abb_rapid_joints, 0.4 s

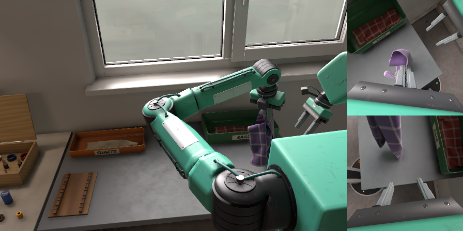R joints 83 56 -84 108 104 -71 -38, 559 -198 151, -1 45 -89, 100 -4 -3, 59. L joints 89 20 -75 105 82 -90 37, 546 -36 244, 19 -23 -95, -74 -67 1, 2. Torso joints 578. Base. Camera -316 417 829, 85 -10 -52, -14 -99 -4
T_ROB_R: MoveAbsJ [83.4,55.6,-84.2,107.5,103.9,-70.9,-38.5], vmax, fine, tool0;
T_ROB_R: g_MoveTo 58.6;
T_ROB_L: MoveAbsJ [88.5,20.1,-75.2,105.3,82.3,-89.5,36.5], vmax, fine, tool0;
T_ROB_L: g_MoveTo 2.3;
Set_torso [577.9];
Set_base [0.0,0.0,0.0];

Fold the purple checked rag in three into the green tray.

T_ROB_R: MoveAbsJ [79.3,57.5,-81.7,107.1,109.5,-64.7,-44.0], vmax, fine, tool0;
T_ROB_L: MoveAbsJ [94.7,18.9,-73.6,99.3,90.6,-99.1,21.1], vmax, fine, tool0;
T_ROB_L: g_MoveTo 0.5;
Set_base [0.0,-0.2,0.0];
